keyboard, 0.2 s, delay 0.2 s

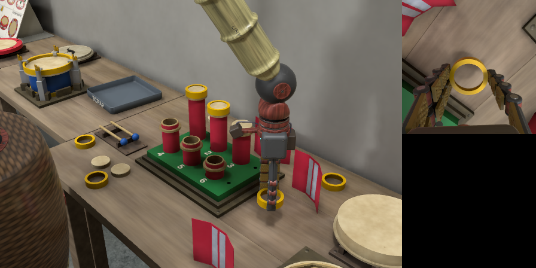R 145 658 869, 1 100 0, -6 0 -100, 59. Base. Camera 732, -1 50 87, 100 2 0

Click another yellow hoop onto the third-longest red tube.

> a9 r30 w33 e1 x10
